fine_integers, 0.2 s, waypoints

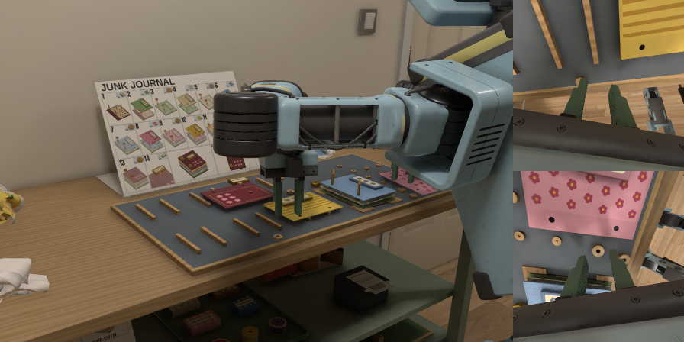R 373 -69 54, -1 0 -100, -93 -37 0, 32. L 338 338 68, -11 4 -99, -37 -93 0, 31. Base. Camera -486 1040 514, 76 -57 -32, -59 -81 3
37255,-6859,5392,26026,-17590,-102,3154,33846,33823,6816,-30587,5831,1867,3112,0,0,0

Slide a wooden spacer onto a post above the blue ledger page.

37271,-6893,5381,26020,-17586,-107,3154,33202,36607,5815,-30500,6198,2002,3112,-3,1,-1
